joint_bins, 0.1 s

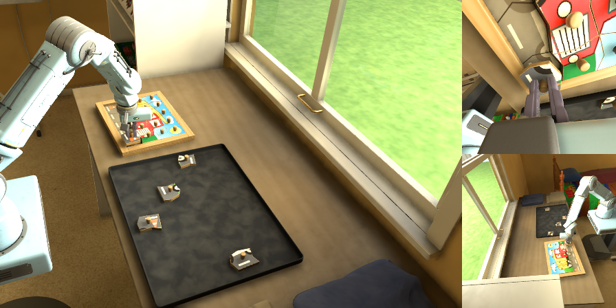R joints -25 45 17 98 -30 46 -44, 494 320 819, 0 1 -100, 99 -12 -1, 13. Torso joints 469. Base. Camera 254 -912 1689, 37 70 -61, 91 -41 7

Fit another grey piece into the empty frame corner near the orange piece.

128 129 128 127 128 129 128 32 128 128 128 128
